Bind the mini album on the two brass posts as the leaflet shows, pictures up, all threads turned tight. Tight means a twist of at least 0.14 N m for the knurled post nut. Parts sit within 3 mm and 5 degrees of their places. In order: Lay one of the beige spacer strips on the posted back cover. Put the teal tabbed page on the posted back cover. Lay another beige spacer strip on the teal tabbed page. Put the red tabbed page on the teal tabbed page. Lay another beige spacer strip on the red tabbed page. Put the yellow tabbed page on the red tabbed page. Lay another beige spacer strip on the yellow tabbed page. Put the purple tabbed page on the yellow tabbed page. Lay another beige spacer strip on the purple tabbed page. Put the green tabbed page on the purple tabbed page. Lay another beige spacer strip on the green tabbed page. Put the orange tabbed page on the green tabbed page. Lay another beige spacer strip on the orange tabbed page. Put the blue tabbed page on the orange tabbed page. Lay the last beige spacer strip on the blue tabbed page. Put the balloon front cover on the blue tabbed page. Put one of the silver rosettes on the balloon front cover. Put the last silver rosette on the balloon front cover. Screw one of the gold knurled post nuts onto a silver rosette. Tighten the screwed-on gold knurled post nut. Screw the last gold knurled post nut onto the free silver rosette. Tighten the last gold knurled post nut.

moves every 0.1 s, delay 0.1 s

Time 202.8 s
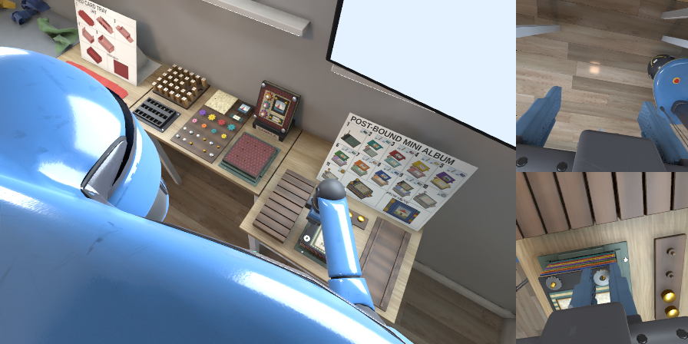C562 R550716319500600500553500585020e552649239 L384688377500600500584500446094e432638313

R505506497
R502507499
R500506500
R499505501
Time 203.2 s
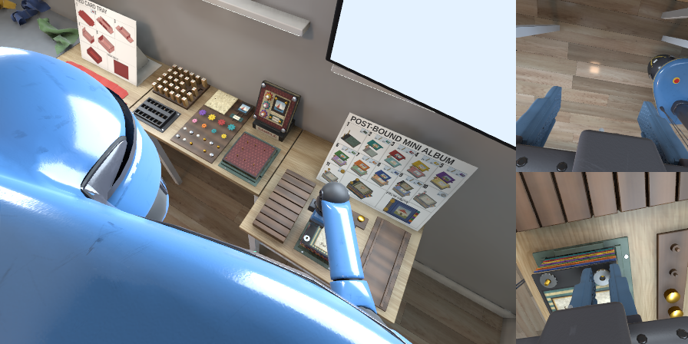C562 R552718318499600500553500585020e552649239 L384688377500600500584500446094e432638314

R499504500
hold
hold
hold
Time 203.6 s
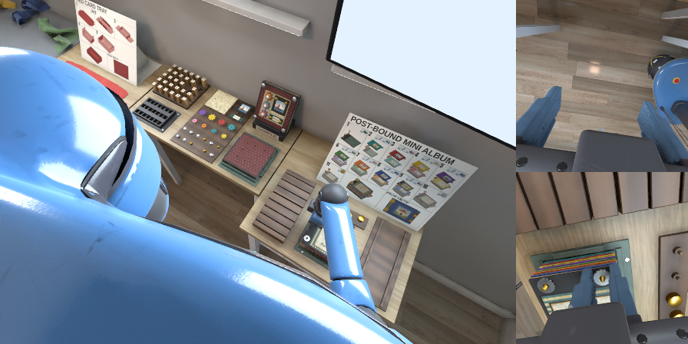C562 R552720318499600500552500585020e552649239 L384688377500600500584500446094e432638314

R500499500500500500514
hold
hold
hold
hold
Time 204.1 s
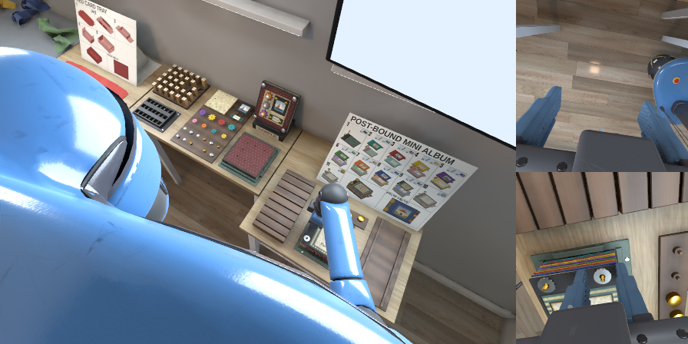C562 R552720318499600500552500585034e552649239 L384688377500600500584500446094e432638313

hold
R501497500
R501491500
R506485502
R517481505
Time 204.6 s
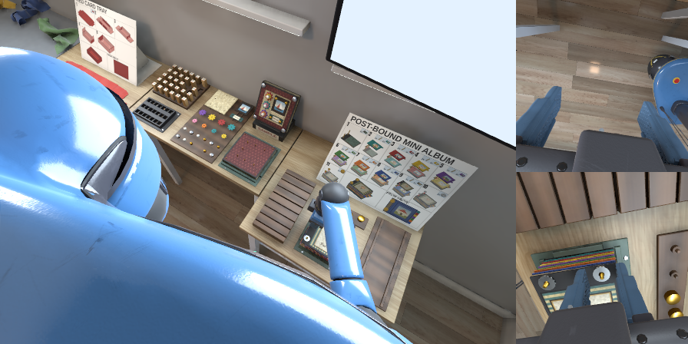C562 R552718318499600500553500585034e552649239 L384688377500600500584500446094e432638313

R530486509
R540497511
R545507513
R545514513
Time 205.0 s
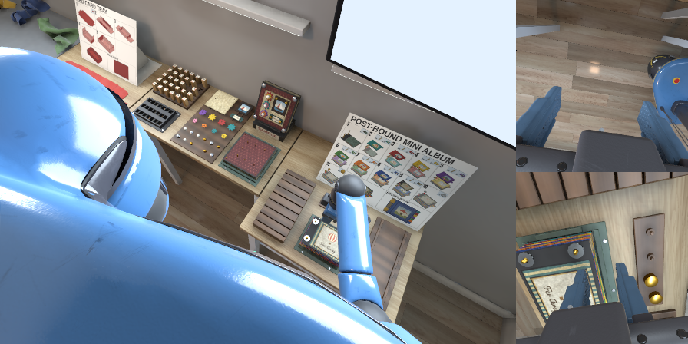C562 R564713322499600500553500585034e555648243 L384688377500600500584500446094e432638314

R542519512
R537522511
R528520508
R518515505
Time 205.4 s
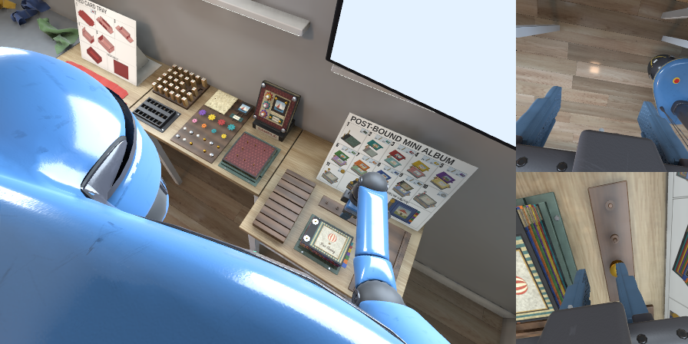C562 R582721327499600500553501585034e562644252 L384688377500600500584500446094e432638313

R509508503
R504502501
hold
hold
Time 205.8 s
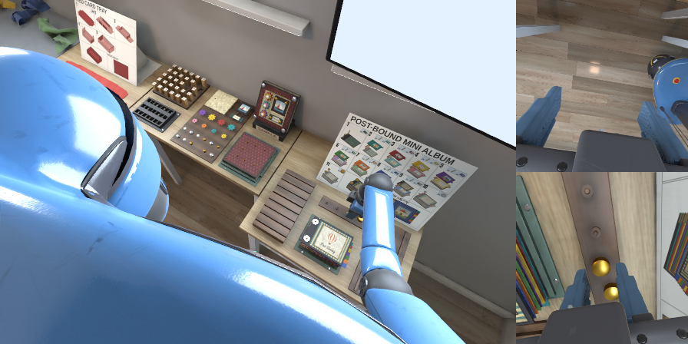C562 R588725329499600500552500585034e565642256 L384688377500600500584500446094e432638313

hold
R499507499
R498514499500501499500
R499516499
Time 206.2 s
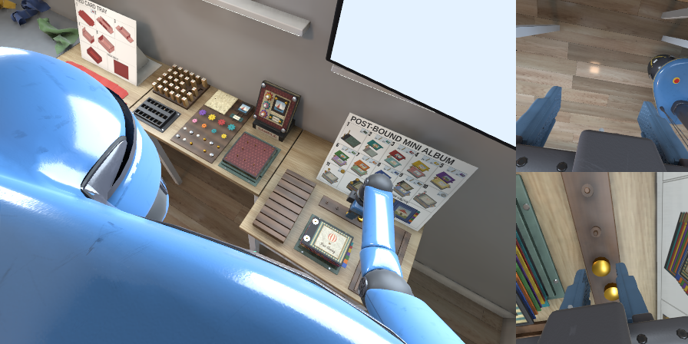C562 R588726328499600500552500585034e565642256 L384688377500600500584500446094e432638314

R500514499
R500508500
hold
hold
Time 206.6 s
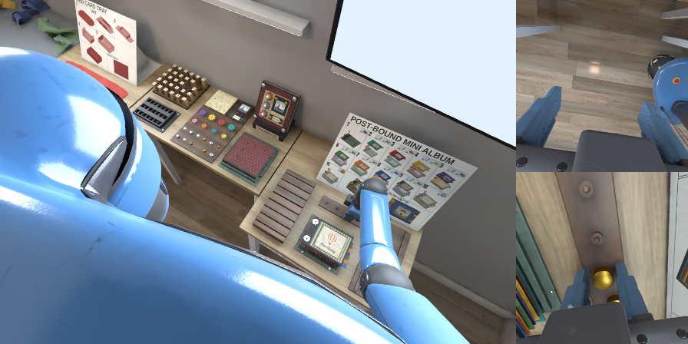C562 R587732328500600500553500585034e565641259 L384688377500600500584500446094e432638313

R500500499
R500500499500500500466
hold
hold
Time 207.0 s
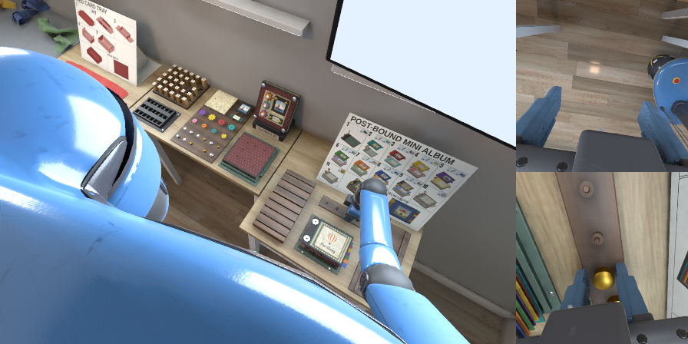C562 R587732328500600500553500585034e565641259 L384688377500600500584500446094e432638314

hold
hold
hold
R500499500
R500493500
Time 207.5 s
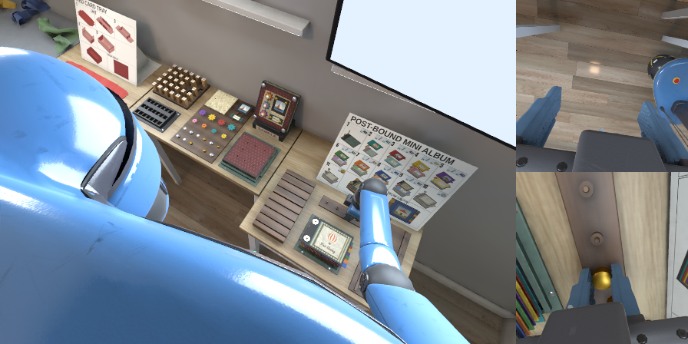C562 R587732328500600500553500585024e565641258 L384688377500600500584500446094e432638314

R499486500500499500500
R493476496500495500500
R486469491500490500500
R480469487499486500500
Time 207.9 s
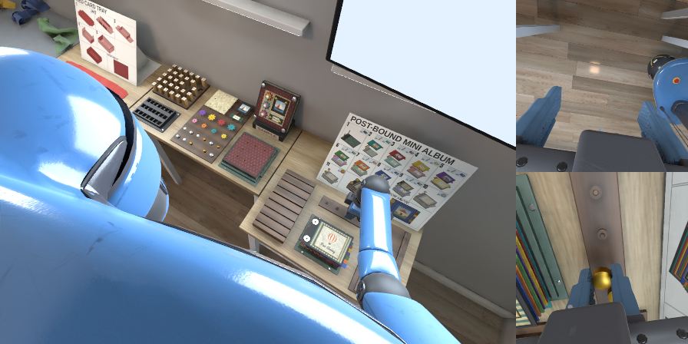C562 R585724327500600500549499587024e564643254 L384688377500600500584500446094e431638313

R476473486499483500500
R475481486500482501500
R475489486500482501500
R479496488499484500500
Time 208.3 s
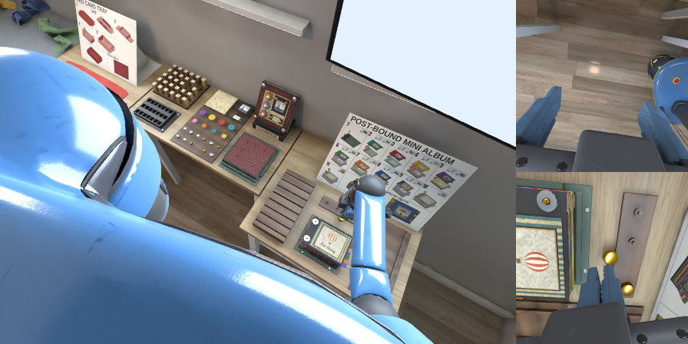C562 R575714321500600501525499597000e559648244 L384688377500600500584500446094e432638314

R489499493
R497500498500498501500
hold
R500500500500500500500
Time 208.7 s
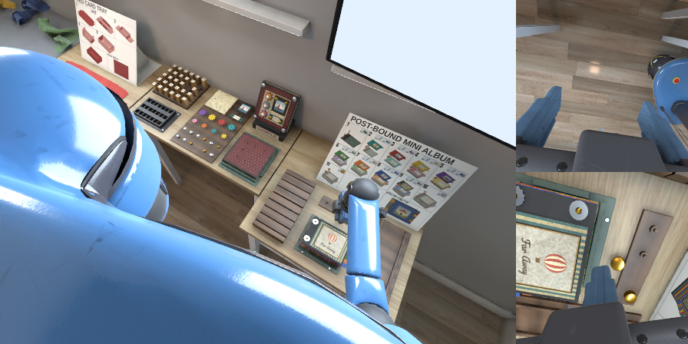C562 R571713319500600500514500599000e557649240 L384688377500600500584500446094e432638314

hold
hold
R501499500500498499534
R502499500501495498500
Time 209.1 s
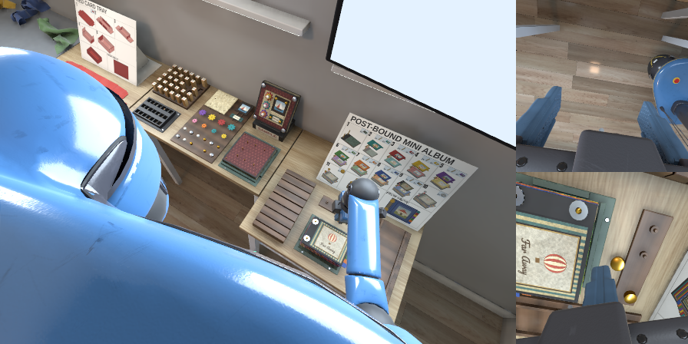C562 R571713319500600500514500599000e556649240 L384688377500600500584500446094e432638314

R502498501501491496500
R503499501501488495500
R504500502502485494500
R505502502502484493500
